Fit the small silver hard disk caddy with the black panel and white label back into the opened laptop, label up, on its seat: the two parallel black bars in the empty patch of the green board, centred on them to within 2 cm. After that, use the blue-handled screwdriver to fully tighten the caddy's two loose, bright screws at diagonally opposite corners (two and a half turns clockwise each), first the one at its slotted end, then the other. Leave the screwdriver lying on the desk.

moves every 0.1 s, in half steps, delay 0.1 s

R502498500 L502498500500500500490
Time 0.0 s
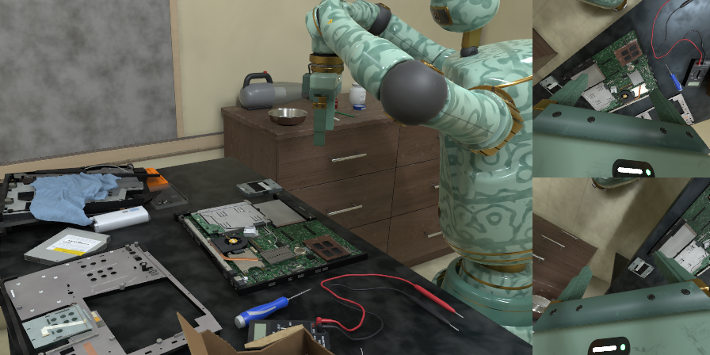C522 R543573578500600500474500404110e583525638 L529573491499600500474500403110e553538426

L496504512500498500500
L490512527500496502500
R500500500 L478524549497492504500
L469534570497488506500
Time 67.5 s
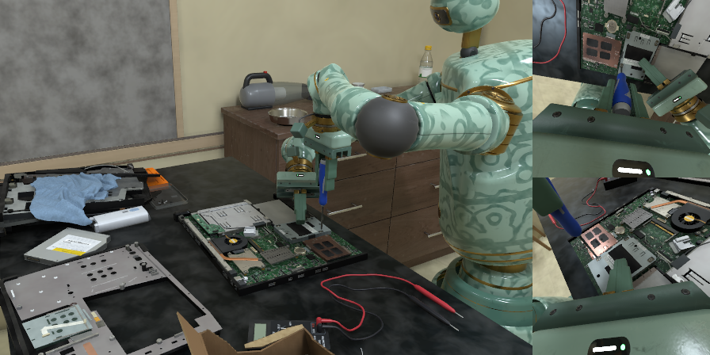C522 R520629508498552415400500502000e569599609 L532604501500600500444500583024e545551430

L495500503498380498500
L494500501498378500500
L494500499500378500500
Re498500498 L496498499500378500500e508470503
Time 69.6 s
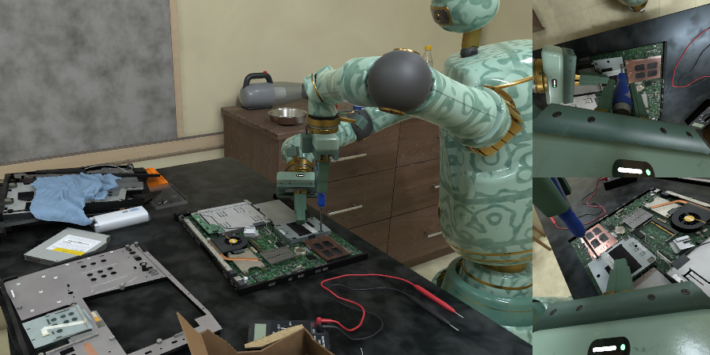C522 R520629508498552415400500502000e569599609 L530605500500600500507500400024e549535432

hold
L500502500
L500504500
L500506500
L500508500500504500500
L500508500500526500500
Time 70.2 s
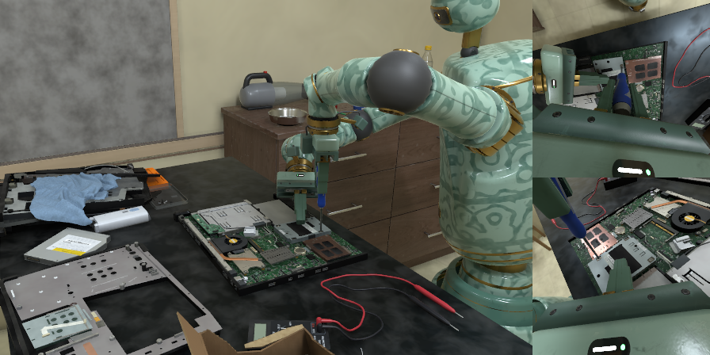C522 R521629508498552415400500502000e569599609 L530606500500600500507500400024e549535432

L500508502500554500500
L500508502500578500500
L500508502502584500500
L500508502502558500500
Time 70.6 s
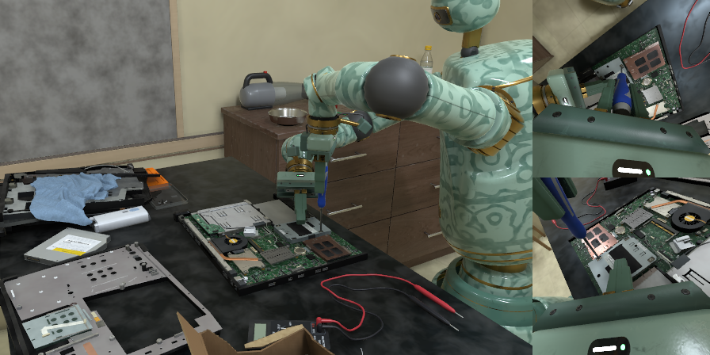C522 R521629508498552415400500502000e569599609 L530606500500600500466500406024e548537432

L500508500
hold
hold
L500508502500548500500
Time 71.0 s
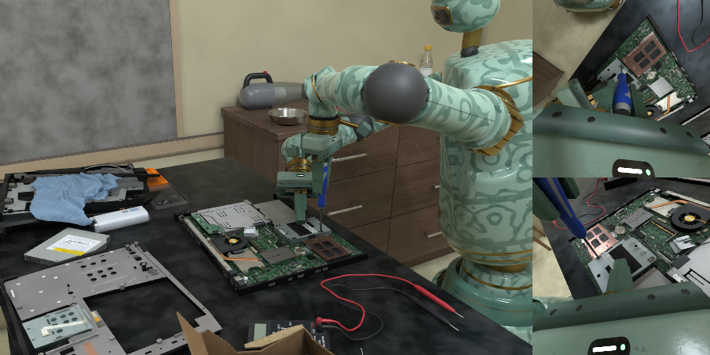C522 R521629508498552415400500502000e569599609 L530606500500600500451500413024e547539431

L501508504500596500500
L504508503502618500500
L504508501502620500500
L504508501502622500500
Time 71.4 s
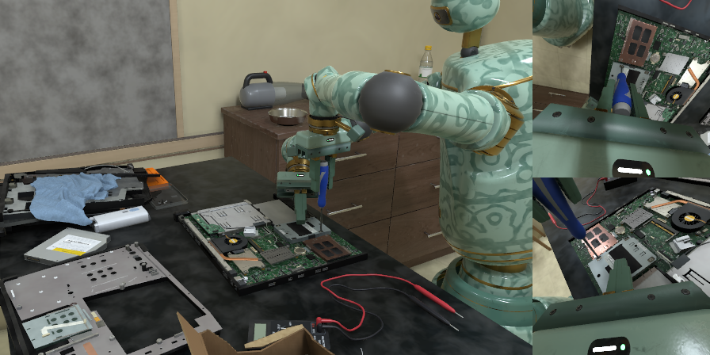C522 R521629508498552415400500502000e569599609 L530606501500600500408500460024e546543431

L504508499502622498500
L506508499502620498500
L507508497502620500500
L505508497502620500500
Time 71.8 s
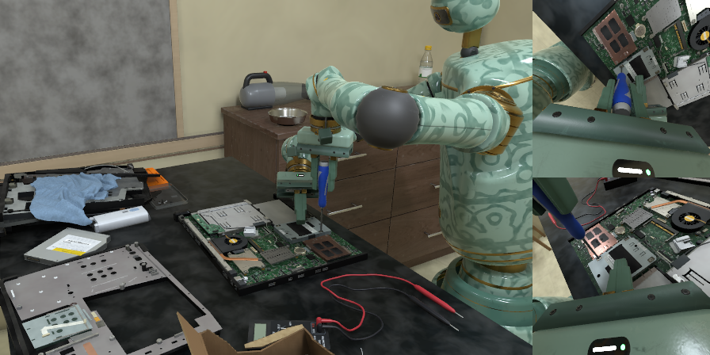C522 R521629508498552415400500502000e569599609 L531606501499600500410500544024e545548430

L503508496502622498500
L503508494502622498500e501524496
L503508494502622500500e503518494
L501508494502620500500e500526498
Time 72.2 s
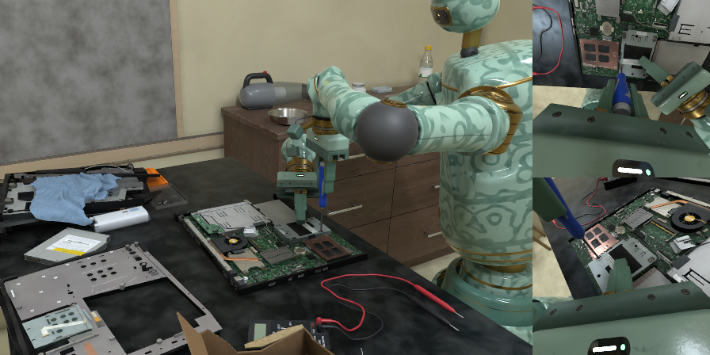C522 R521629508498552415400500502000e568599609 L532606500499600500475500597024e545553429

L499508496500620498500e498528498
L499508496500620498500
L499508496502622500500
L499508496502622500500
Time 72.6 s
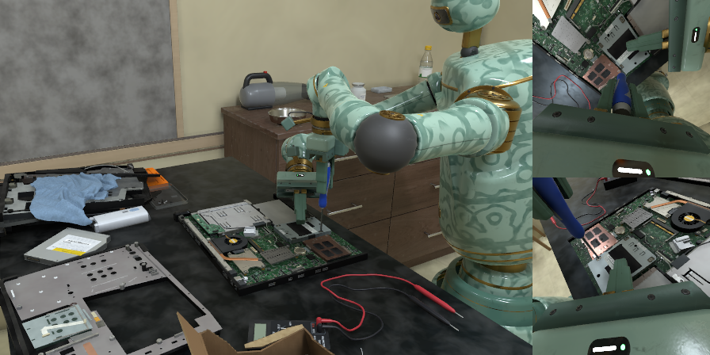C522 R521629508498552415400499502000e569599609 L532606499499600500557501582024e545557429

L497508495500620498500
L496508497500622498500
L496506497500612498500
L498498498
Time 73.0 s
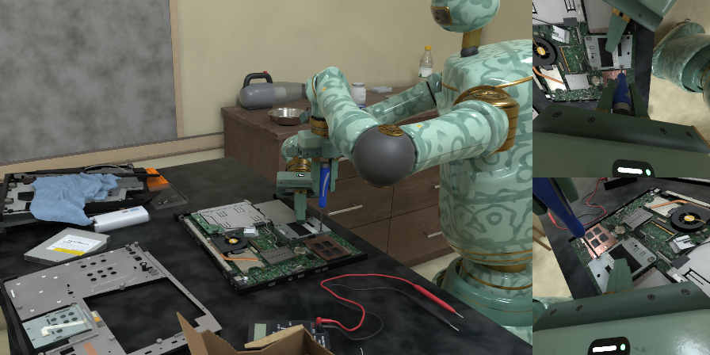C522 R521629508498552415400500502000e569599609 L531606499499600500600501510024e545563429

L500490498500504498500
L502490500500444500500
L504494503500402500500
L504498503498382500500
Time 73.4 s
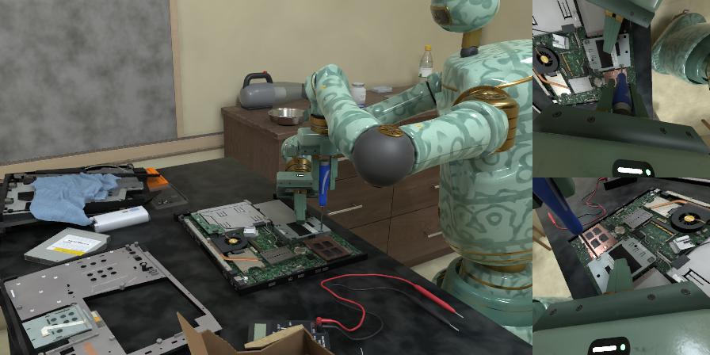C522 R520629508498552415400500502000e569599609 L531604499500600500598500519024e545563429

L504500503498380500500
L504500503498380500500
L504500503500378500500
L501500504500378500500
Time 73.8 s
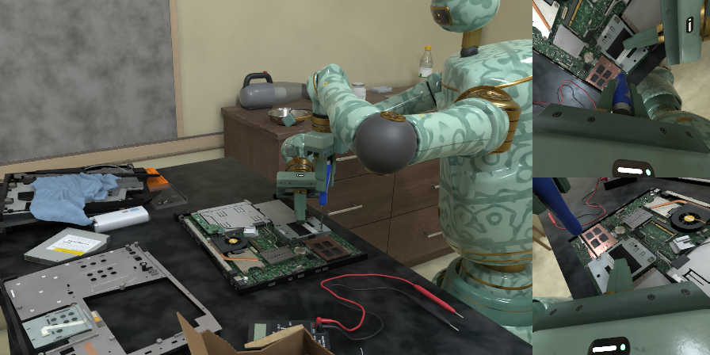C522 R520629508498552415400500502000e569599609 L532604499500600500548500587024e545558429

L501500504498380500500e502466502
L501498506498380500500
L499498506498378500500
L497500504500378500500
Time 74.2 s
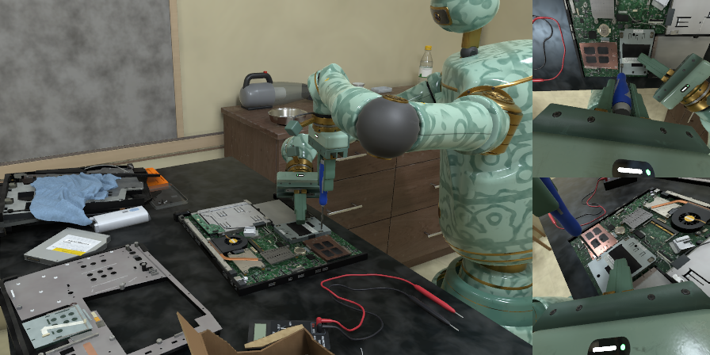C522 R521629508498552415400500502000e568599609 L532604500500600500464500593024e546551429

L495500503500378500500
L495498503498378500500
L496498501498378498500
L496500501500378498500
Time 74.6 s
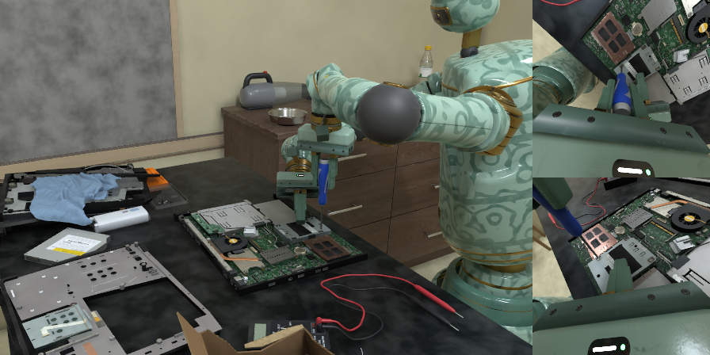C522 R520629508498552415400500502000e568599609 L531604501500600500405500531024e546547430

L494500499500380500500
L494500499498378500500
L496500497498378500500
L496500497498380500500e510466502
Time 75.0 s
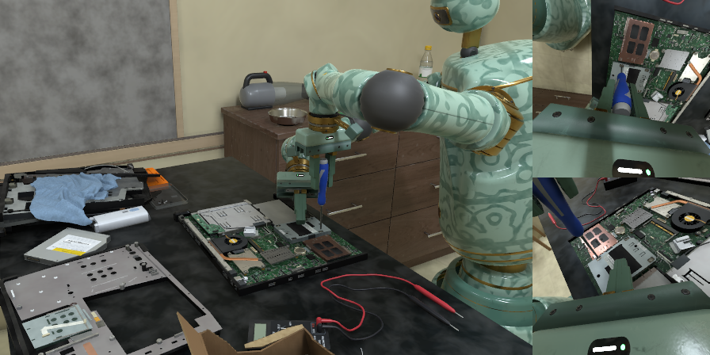C522 R520629508498552415400500502000e568599609 L530604501500600500415500447024e547542431

L497498495500380500500
L499498496500378500500
L501500496498386500500e504490499
L501500496498428500500
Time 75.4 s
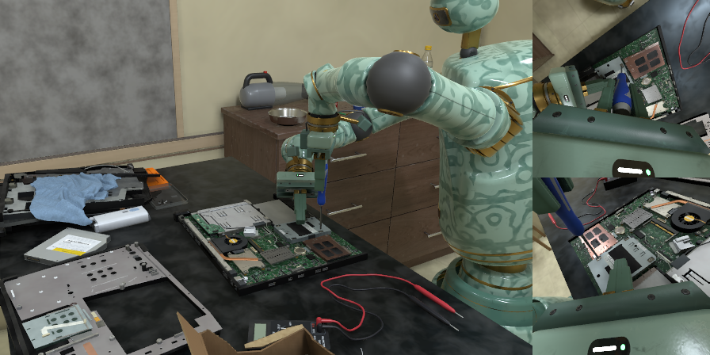C522 R520629508498552415400500502000e568599609 L530604500500600500486500401024e549536432

L500500498500472500500
hold
hold
L500502500
L500504500
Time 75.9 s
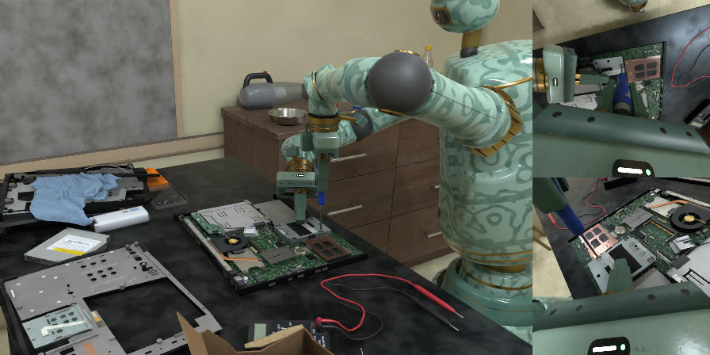C522 R520629508498552415400500502000e568599609 L530604500500600500508500400024e549536432

L500504500
hold
hold
hold
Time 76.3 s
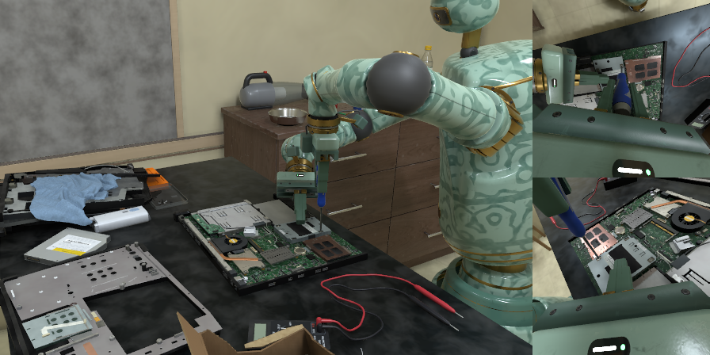C522 R520629508498552415400500502000e568599609 L530605500500600500508500400024e549536432

L500502500
L500504500
L500506500
L500508500500504500500
L500508502500528500500
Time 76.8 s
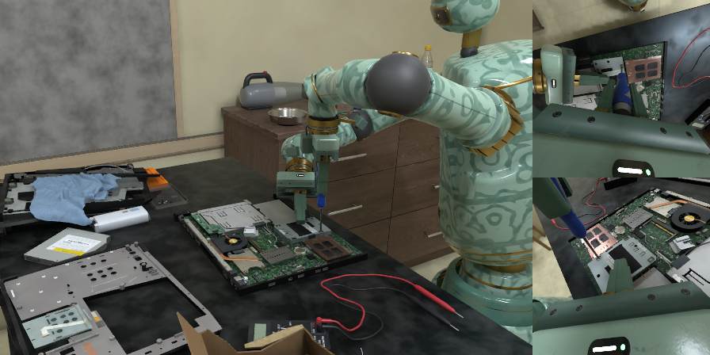C522 R521629508498552415400499502000e568599609 L530606500500600500507500400024e549536432

L500508502500556498500
L500508502502578498500
L502508502502584500500
L502508502502556500500
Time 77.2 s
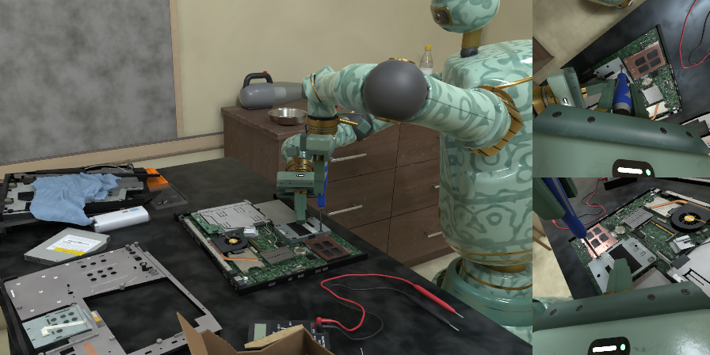C522 R521629508498552415400500502000e568599609 L530606500500600500466500406024e548538432

L500508500500524500500
L500508500
hold
L500508500502508500500
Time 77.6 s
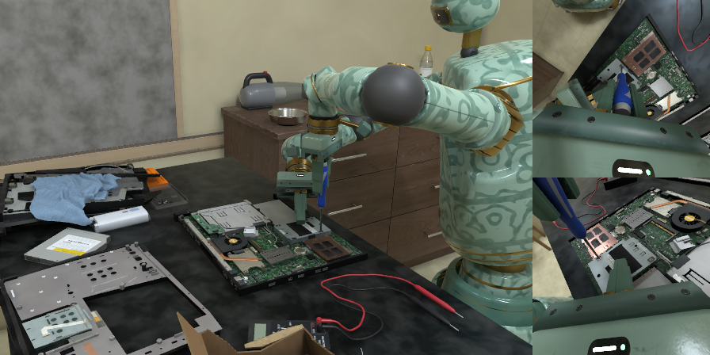C522 R521629508498552415400499502000e568599609 L530606501500600499450499413024e547540432

L500508502502548498500
L502508502502592498500
L504508503502616500500
L506508501502620500500
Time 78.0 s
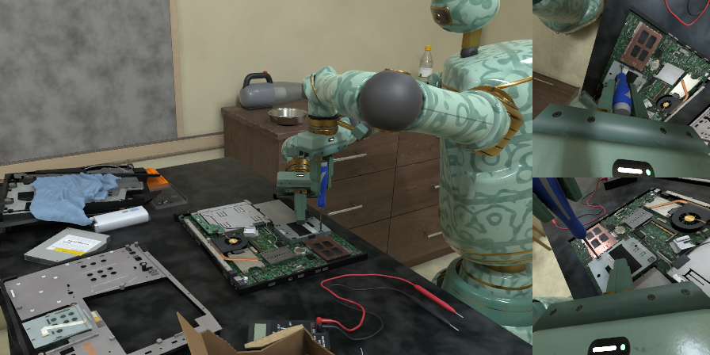C522 R521629508498552415400500502000e568599609 L530606501500600499418500442024e546542431

L506508501502620500500
L504508501502620498500
L504508499502622498500
L505508497502620498500
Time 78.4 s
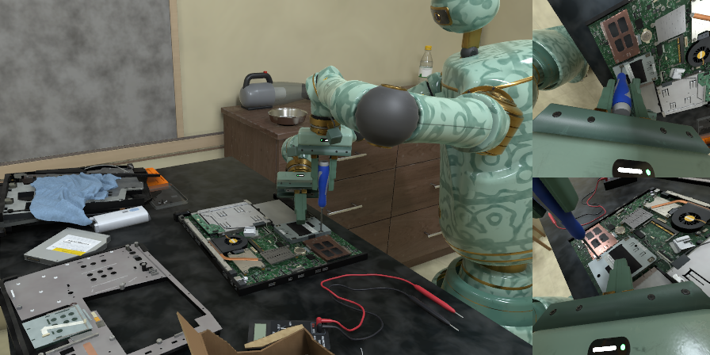C522 R521629508498552415400499502000e568599609 L531606501500600499403500524024e545548431

L505508497502620500500
L505508497502622498500e501522494
L503508496502622498500
L501508494502620498500
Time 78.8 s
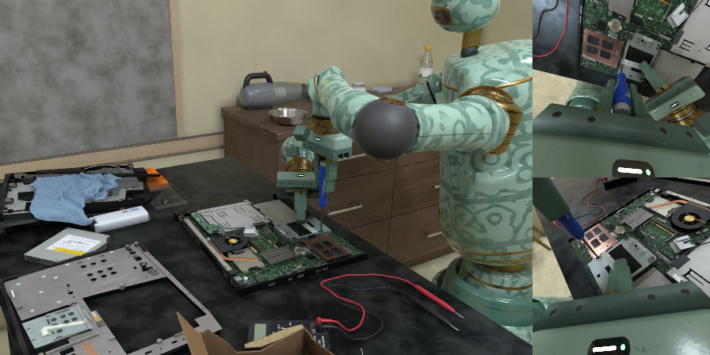C522 R521629508498552415400499502000e569599609 L532606501500600499456500590024e545552430

L501508494502620500500
L499508494502620500500
L499508496502622500500
L497508495502620498500
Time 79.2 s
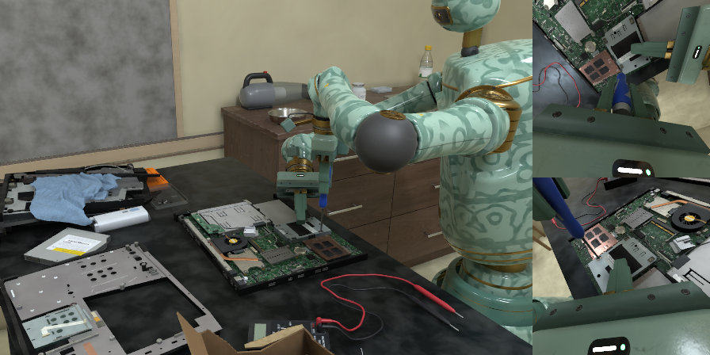C522 R521629508498552415400500502000e569599609 L532606499499600500539500592024e545557429

L496508497502620498500
L496508497502620500500
L496508497502620500500
L496506499502612500500
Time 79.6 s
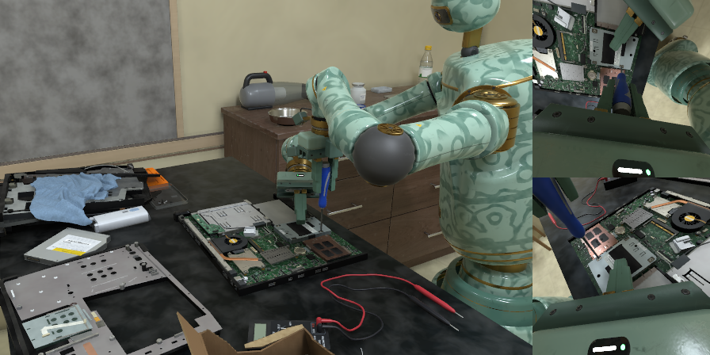C522 R521629508498552415400500502000e569599609 L531606499499600500595501531024e545562429

L498498500
L500490500500506498500
L502490500500448498500
L504494501498410500500
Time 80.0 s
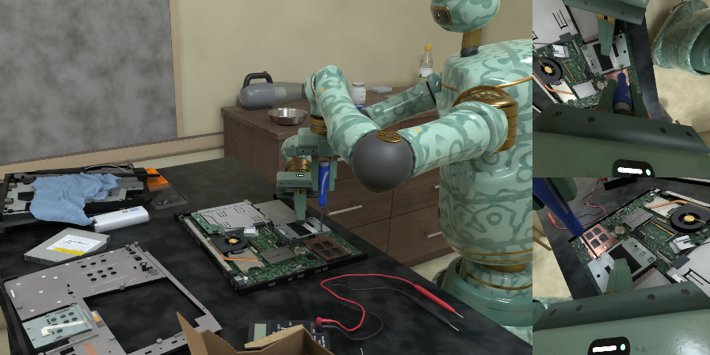C522 R520629508498552415400500502000e569599609 L531604499500600500600500501024e545565429

L504498501498392500500
L504500503498388500500
L504500503500386500500
L501500504500388500500
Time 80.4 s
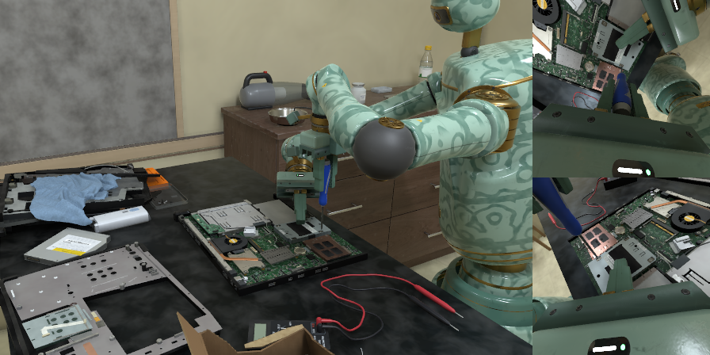C522 R520629508498552415400500502000e569599609 L532604499500600500571500571024e545560429

L501500504498388500500
L501500504498388500500e499472506
L501498504498388500500
L499498504500388500500
